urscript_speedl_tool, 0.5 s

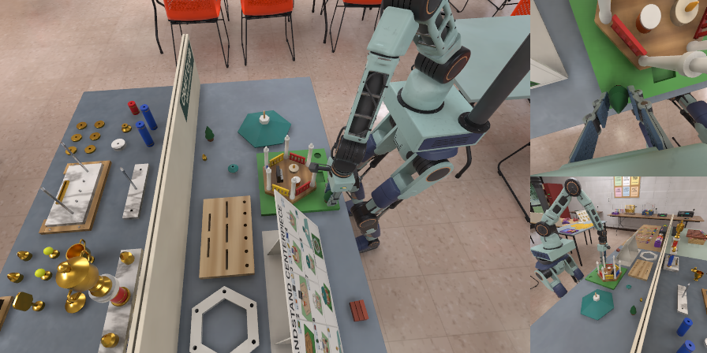R 209 844 511, -1 99 10, -8 -10 99, 38. Base. Camera 1659, -2 82 58, 100 2 0

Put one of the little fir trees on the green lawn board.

speedl(in_tool([0.002, 0.004, 0.011, 0.19, 0.00, 0.00]), a=5)
rq_move(195)
set_base([0.000, 0.000, 0.000])
